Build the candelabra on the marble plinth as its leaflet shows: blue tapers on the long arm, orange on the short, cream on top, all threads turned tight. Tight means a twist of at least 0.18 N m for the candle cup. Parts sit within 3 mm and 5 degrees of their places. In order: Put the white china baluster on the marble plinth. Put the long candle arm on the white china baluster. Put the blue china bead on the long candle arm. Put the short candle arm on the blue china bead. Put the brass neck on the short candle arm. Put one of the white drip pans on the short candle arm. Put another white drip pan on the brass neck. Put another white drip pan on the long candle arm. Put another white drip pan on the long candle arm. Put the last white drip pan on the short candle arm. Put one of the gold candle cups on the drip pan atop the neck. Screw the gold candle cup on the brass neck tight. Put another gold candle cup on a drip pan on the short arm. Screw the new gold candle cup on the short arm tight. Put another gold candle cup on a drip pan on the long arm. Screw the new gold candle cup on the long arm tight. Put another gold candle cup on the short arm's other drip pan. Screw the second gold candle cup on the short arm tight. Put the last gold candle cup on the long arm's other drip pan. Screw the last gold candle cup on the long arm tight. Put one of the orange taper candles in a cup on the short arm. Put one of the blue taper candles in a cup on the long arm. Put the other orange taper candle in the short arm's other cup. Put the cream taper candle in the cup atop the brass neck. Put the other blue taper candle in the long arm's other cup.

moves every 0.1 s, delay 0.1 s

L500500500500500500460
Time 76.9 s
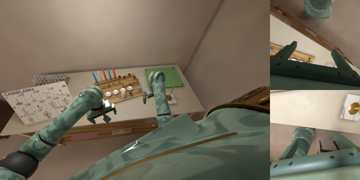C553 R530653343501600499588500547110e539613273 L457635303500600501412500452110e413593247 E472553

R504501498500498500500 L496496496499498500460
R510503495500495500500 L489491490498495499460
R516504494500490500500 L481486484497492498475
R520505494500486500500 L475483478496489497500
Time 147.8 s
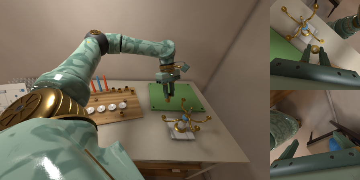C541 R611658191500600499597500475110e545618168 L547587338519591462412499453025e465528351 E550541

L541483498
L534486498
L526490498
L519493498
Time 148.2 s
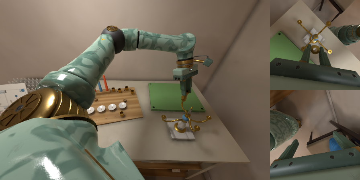C541 R611658191500600499597500475110e544618168 L565580337521591464415499448025e481525348 E550541

L510496498
L503498499
hold
hold
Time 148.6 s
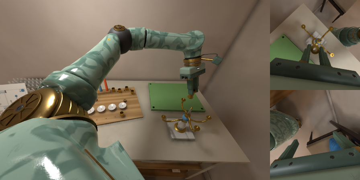C541 R611658191500600499597500475110e545618168 L570579336522591464415500448025e486525347 E550541

hold
L499501488499499500500
L498503476
L498504474499500499500
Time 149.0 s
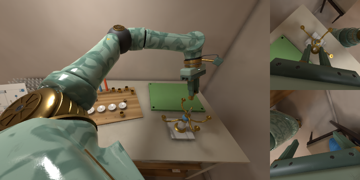C541 R611658191500600499597500475110e545618168 L570579333522590464415500447025e486524346 E550541

L498504478
L499505486
L499506493e501500500
L499507497e500501500
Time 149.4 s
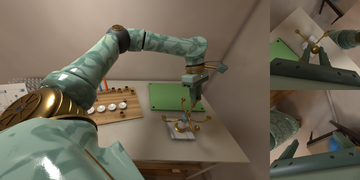C541 R611657191500600499597500475110e545618168 L569582325523590463415500447025e485524347 E550541

L500506498e501501500
L500506499
L499508500
L499508500
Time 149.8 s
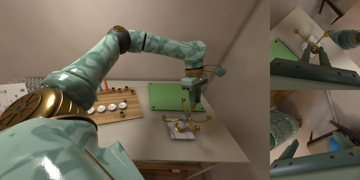C541 R611658191500600499597500475110e545618168 L569585324523590463415500447025e485526347 E550541

L499508500
L500507500
L500507500
hold
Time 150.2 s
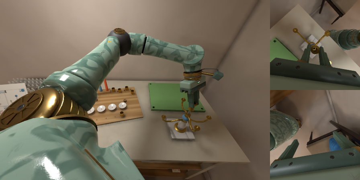C541 R611658191500600499597500475110e545618168 L569589324523590463415500447025e485527347 E550541

hold
hold
L500507499
L500514499
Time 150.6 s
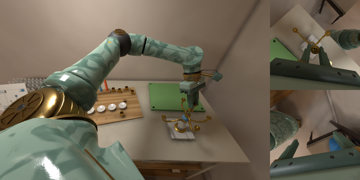C541 R611658191500600499597500475110e545618168 L569591324523590463415500447025e486528347 E550541

L500517500
L499516500
L499513500
L499509500
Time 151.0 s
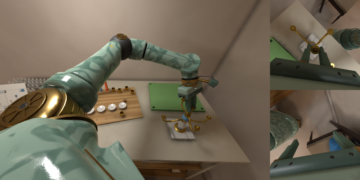C541 R611658191500600499597500475110e545618168 L569598324523590463415500447025e486532348 E550541

hold
L499503500
hold
hold
L499503500500500501540
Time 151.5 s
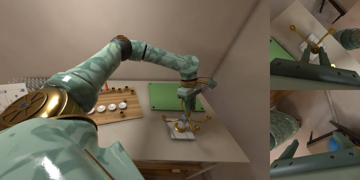C541 R611658191500600500597500475110e545618168 L570598324524590463415500447025e486532348 E550541

L499503500500500501540
L500501499500500500532
L500499499
hold
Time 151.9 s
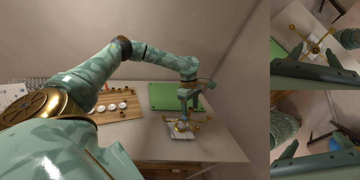C541 R611658191500600499597500475110e545618168 L569599324523590463415500447072e486533348 E550541

hold
L499494501
L497485502
L488481507
